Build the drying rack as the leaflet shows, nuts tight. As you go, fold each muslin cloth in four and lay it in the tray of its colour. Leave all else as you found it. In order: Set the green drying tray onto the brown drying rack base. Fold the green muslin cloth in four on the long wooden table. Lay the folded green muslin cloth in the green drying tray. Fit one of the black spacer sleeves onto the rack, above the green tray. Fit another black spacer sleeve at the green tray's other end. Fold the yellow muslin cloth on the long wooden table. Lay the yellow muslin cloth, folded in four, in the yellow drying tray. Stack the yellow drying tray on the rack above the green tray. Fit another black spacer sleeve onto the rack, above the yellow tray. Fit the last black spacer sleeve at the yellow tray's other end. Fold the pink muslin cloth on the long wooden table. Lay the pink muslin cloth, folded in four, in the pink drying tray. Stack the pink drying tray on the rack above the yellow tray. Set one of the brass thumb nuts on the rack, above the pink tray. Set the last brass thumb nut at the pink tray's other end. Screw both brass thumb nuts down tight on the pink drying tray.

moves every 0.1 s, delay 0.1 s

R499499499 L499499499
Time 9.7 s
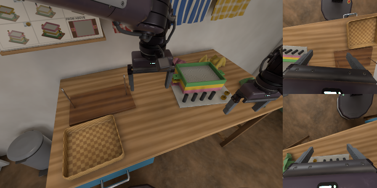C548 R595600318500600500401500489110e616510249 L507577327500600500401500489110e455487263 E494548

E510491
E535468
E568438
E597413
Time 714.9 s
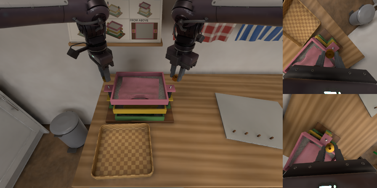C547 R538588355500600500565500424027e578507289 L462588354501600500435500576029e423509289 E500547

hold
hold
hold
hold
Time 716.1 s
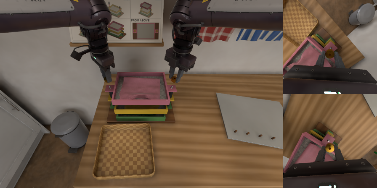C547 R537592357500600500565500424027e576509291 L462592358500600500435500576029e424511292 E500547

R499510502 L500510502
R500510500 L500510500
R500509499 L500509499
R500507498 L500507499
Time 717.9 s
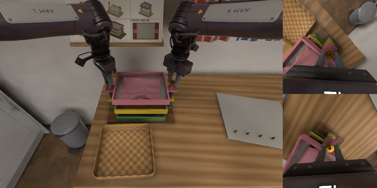C547 R537599358500600500565500424027e576513294 L462599359500600500435500576029e424514294 E500547

R501501498 L501501498
R501501498 L501501498
R501501499 L501502498
R501502499 L500502498
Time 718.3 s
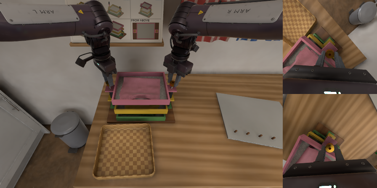C547 R537600358500600500565500424027e576513294 L462600359500600500435500576029e424515294 E500547

L500501498
R500501498 L500500499
L500500499
hold
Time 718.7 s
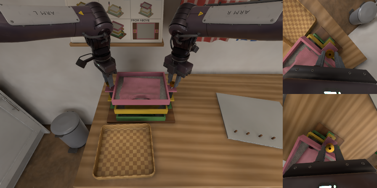C547 R537601358500600500565500424027e576513294 L462600359500600500435500576029e423515295 E500547

hold
L500500498
R500500499 L500501498
R500501499 L500502498
R500501499
L500503498
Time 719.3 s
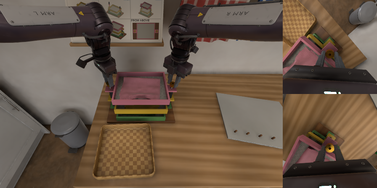C547 R537601359500600500565500424027e576514295 L462601359500600500435500576029e423515295 E500547

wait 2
L500502498
hold
L500501497
R500499498
L499502497
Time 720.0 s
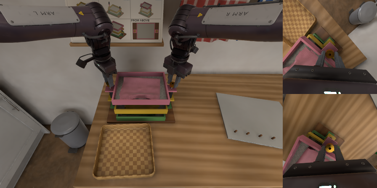C547 R537601359500600500565500424027e576514295 L462601359500600500435500576029e423515295 E500547

hold
L500500498
hold
hold
hold
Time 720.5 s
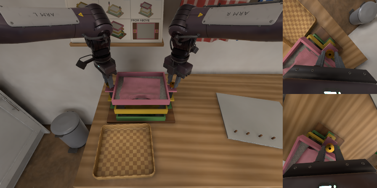C547 R537601358500600500565500424027e576514294 L462601359500600500435500576029e423516295 E500547

R500500499 L500500499
R500501499
hold
hold
L500499498
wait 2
L500500499
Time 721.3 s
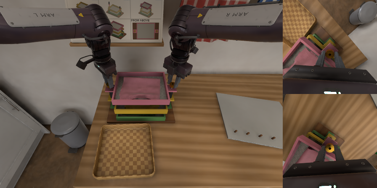C547 R537602358500600500565500424027e576514295 L462602359500600500435500576029e423516295 E500547

R500500498
L500500498
hold
hold
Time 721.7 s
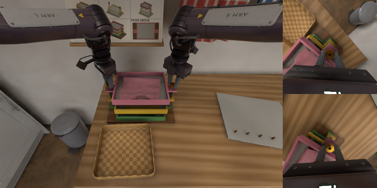C547 R537602358500600500565500424027e576514295 L462602358500600500435500576029e423516295 E500547

hold
L500500499
R500500499
hold
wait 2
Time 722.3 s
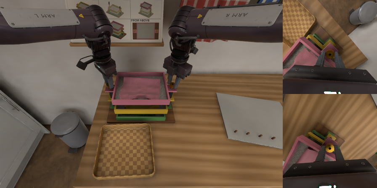C547 R537602358500600500565500424027e576514295 L462602359500600500435500576029e423516295 E500547

R500500498 L500500498
hold
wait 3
R501500498 L500500498
hold
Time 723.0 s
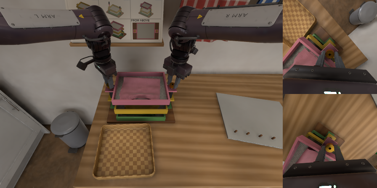C547 R537603358500600500565500424027e577514295 L462603359500600500435500576029e423516295 E500547

R500500499
hold
hold
R500500499
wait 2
R500501499500519500500 L500501499500519500500
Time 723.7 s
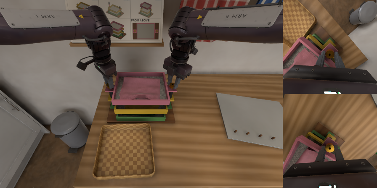C547 R537603358500600500565500424027e577515295 L462603359500600500435500576029e423516295 E500547

R500501499500539500500 L500501499500539500500e509492498
R500501499500546500500 L500501499500546500500e507495499
R500501499500546500500 L500501499500546500500
R500501498500546500500e499504502 L499501499500546500500e503503502
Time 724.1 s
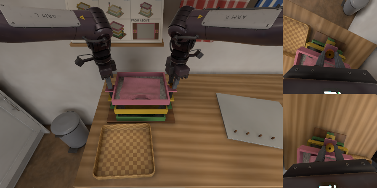C547 R537603359500600500524500403027e578518297 L462603359501600500475500597029e424514294 E500547

R500501498500546501500 L499501499501547500500
R500501498500546500500e497500501 L499501499501546500500e502503503
R500501498500543500500 L500501499501543501500
R500501498500527500500 L500501499501527500500e502504503
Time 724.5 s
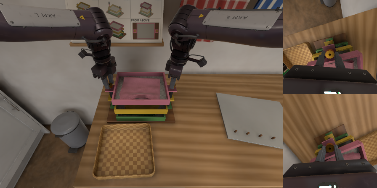C547 R537603359500600501465501407027e578518297 L462603359501600500535500594029e424513294 E500547

L500501499500510500500
hold
hold
R500501497500500500510 L500501500500500500510
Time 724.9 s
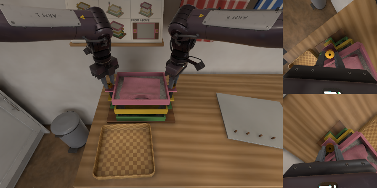C547 R537603359500600501436501423027e579519297 L462603359500600500563500577029e424514294 E500547

R500501497500500500506e496499501 L500501500500500500504
hold
hold
hold
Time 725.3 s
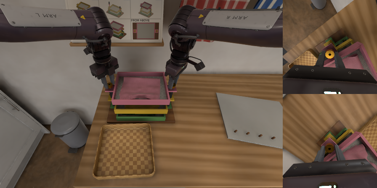C547 R537603359500600501436501423037e579519297 L462603359500600500564500577033e425514294 E500547

hold
R500499499500497500500 L500499498501497500500
R500499499500481500500 L500498498501481500500
R500499498500463500500 L499498498500463500500
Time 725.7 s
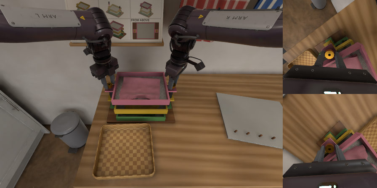C547 R537603358500600501438500422033e579519296 L462603359500600500562500578033e424514294 E500547

R500499498500455500500 L499499498500455500500
R500499499500454500500e490490498 L500500499500454500500
R500499500500454500500 L500500499500455499500e501507505
R501499499501454500500e494497500 L500499498500454499500e502502503
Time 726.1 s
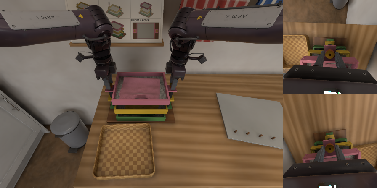C547 R537603358500600500495500400033e577515295 L462603359500600500505500600033e422518296 E500547

R501499498501455500500e498502502 L500498498500454500500e504501502
R501499498500458500500e497504503 L500499498500458500500e505500502
R500499499500474500500 L500499499500474500500
R500500499500491500500 L500499499500491500500
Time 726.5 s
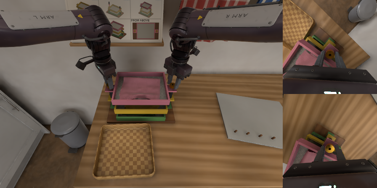C547 R538603359500600500562500422033e576514294 L462603358500600500438500578033e421518296 E500547

L500500498
hold
R500499498500500500484 L500499498500500500484
hold
hold
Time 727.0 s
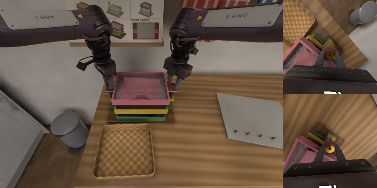C547 R538603359500600500565500424033e576514294 L462603358500600500435500576033e421518296 E500547

L500500499
hold
hold
R500500499500503500500 L500500498500503500500
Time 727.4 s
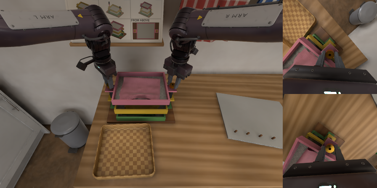C547 R538603359500600500565500424029e576514294 L462603358500600500435500576029e422518296 E500547

R500500499500519500500 L500500498500519500500
R500500499501537500500 L500500498500537500500
R500500499500545500500 L501500499500545500500e510491499
R500500499500546500500 L501500499500546500500
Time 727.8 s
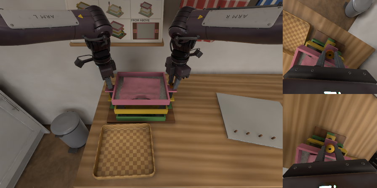C547 R538603359500600501533500406029e577516295 L461603358500600500467500594027e422517295 E500547

R500500499500546501500e500508504 L501500498500546500500e507497500
R500500499500546501500e498503502 L501500498500546500500
R500500499500546500500e497502502 L501500498500546500500e503502502
R500500499500543500510e496501502 L501500498500543500510
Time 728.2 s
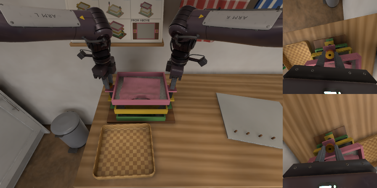C547 R538603359500600500472500404029e579518296 L462603359500600500527500596027e424513294 E500547

R500500499500527500505 L501500498500527500506
hold
hold
hold
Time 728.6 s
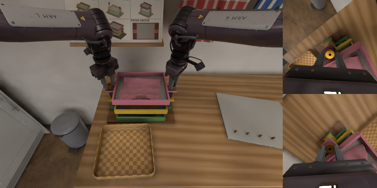C547 R538603359500600500436500423029e578518297 L462603358500600500564500577034e425513294 E500547

hold
R500499498501497500500 L500499498500497500500
R500498498501481500500 L500499498500481500500
R500498498500463500500 L500499498500463500500
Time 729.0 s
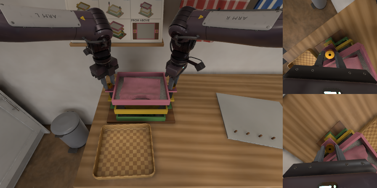C547 R538604359500600500438500422034e579518296 L462603358500600500562500578033e425513294 E500547

R500500499500455500500e490491498 L499500499500455500500
R500500499500454500500 L499500500500454500500
R500499499500455500500 L499499499500454500500
R500499498500455500500e495499501 L500499498500455500500e502504503
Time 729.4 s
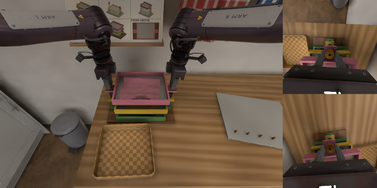C547 R538603359500600500503500400034e576514295 L462603359500600500496500600033e422517295 E500547

R500499498501454499500e498504503 L500499498500454500500
R501500499501457500500 L501499498500457500500e505499501
R500500499500473500500 L500500499500474500500
L500499499500491500500
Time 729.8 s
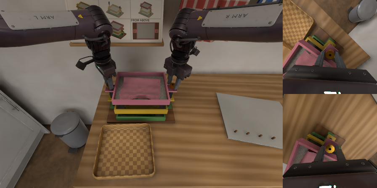C547 R538603359500600501562501422034e576513294 L462603358500600500437500578033e421518296 E500547

hold
R500499499500500500484 L500500498500500500484
hold
hold
L500499499
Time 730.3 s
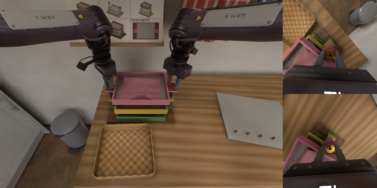C547 R538603359500600500565500424034e575513294 L462603358500600500435500576033e422518296 E500547

R500499499
hold
R500499499500504500500 L500499498500503500500
R500499499500520500500 L500499498500520500500
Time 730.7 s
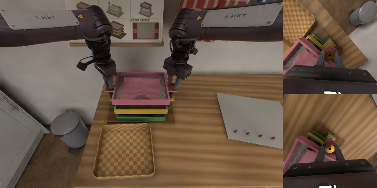C547 R538603359500600500565500424029e575513294 L462603358500600500435500576029e422518296 E500547

R500499499501536500500 L500499498500537500500e508493499
R500499499501544500500 L500499498500544500500
R500499499500546501500 L500499498500546500500
R500499499500546501500 L500499498500546500500e506498501
